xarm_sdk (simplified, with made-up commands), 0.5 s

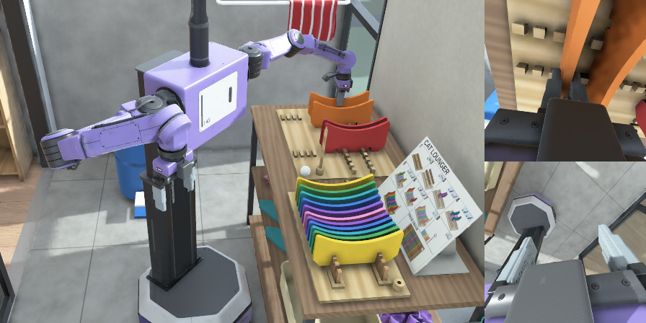R 330 -428 419, 0 0 -100, 0 -100 0, 94. L 200 818 104, 0 -1 -100, 68 -73 0, 15. Base. Camera 1027 -1140 1244, -46 67 -59, 81 59 4
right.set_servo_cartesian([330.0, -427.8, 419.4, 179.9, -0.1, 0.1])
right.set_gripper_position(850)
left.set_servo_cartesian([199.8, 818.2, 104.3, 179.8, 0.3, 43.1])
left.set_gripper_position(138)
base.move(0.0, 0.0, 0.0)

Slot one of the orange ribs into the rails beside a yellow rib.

right.set_servo_cartesian([329.4, -428.8, 419.2, 180.0, -0.2, 0.0])
left.set_servo_cartesian([208.1, 800.5, 222.6, 179.7, 0.1, 43.1])
left.set_gripper_position(55)
